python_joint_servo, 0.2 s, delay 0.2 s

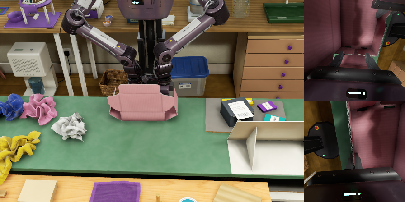R joints 79 17 -121 94 -49 -12 74, 382 -21 17, 1 13 -99, 100 1 1, 3. L joints 86 25 -116 90 -63 -3 66, 455 107 77, -2 0 -100, -100 -1 2, 68. Torso joints 821. Base. Camera 1765 203 1203, -76 -9 -65, -8 100 -5
right.servo_j([1.374, 0.296, -2.113, 1.649, -0.852, -0.213, 1.298])
right.gripper.move(0.003)
left.servo_j([1.503, 0.432, -2.025, 1.579, -1.093, -0.050, 1.153])
left.gripper.move(0.068)
torso.move(0.821)
base.move(0.000, 0.000, 0.000)

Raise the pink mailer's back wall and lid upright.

right.servo_j([1.354, 0.287, -2.120, 1.617, -0.844, -0.203, 1.294])
right.gripper.move(0.001)
left.servo_j([1.475, 0.428, -2.035, 1.584, -1.074, -0.078, 1.162])
torso.move(0.820)
